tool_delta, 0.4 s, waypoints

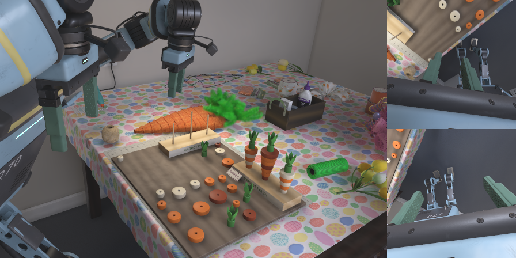R -175 249 479, 0 100 0, -12 0 -99, 110. L -35 337 884, -8 100 2, -36 -1 -93, 35. Base. Camera 704, 2 46 89, 100 -5 0

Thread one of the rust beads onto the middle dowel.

R500500500 L526379585504488532500 B500500500
